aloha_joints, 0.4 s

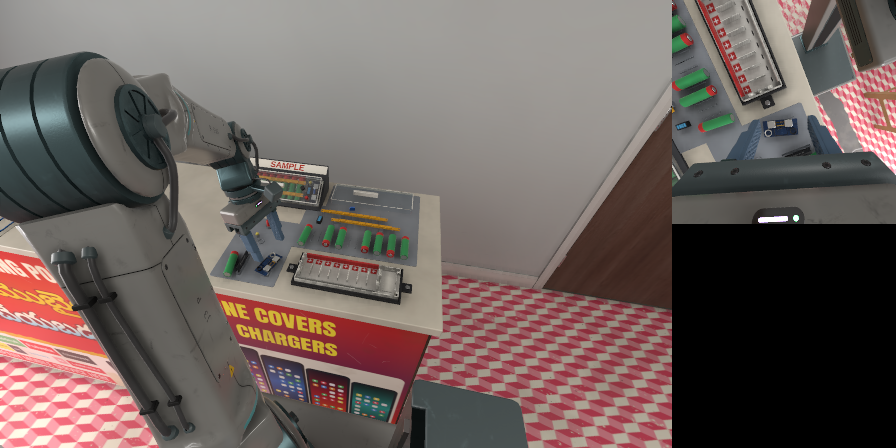R joints 31 15 -39 114 -3 64 129, 185 -363 89, -24 8 -97, 30 95 1, 61. Torso joints 563. Base. Head -77 42. Camera -58 69 584, 16 -72 -68, -98 -22 0
[0.546, 0.259, -0.676, 1.990, -0.044, 1.113, 2.248, 0.55, 0.563, 0.000, 0.000, 0.000, -1.351, 0.742]

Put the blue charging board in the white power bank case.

[0.558, 0.291, -0.670, 1.989, -0.025, 1.087, 2.236, 0.52, 0.563, 0.000, 0.000, 0.000, -1.350, 0.742]
